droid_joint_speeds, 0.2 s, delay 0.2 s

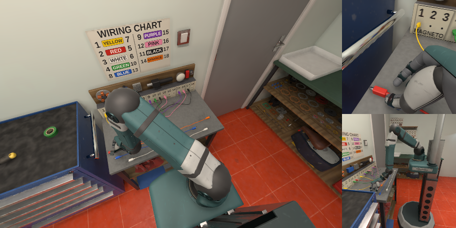R joints -41 53 122 -44 49, 436 375 29, -4 57 -82, 100 7 0, 8, tips 15 30 124, 16 63 125, 6 43 74. Torso joints 705. Base. Camera 10 150 828, 57 -19 -80, -32 -95 0

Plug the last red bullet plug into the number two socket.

[-0.01, 0.09, -0.05, -0.06, 0.02, 0.92, 0.000, 0.000, 0.000, 0.000, 0.000, 0.000, 0.000, 0.000, 0.000, 0.000, 0.000, 0.000, 0.00]
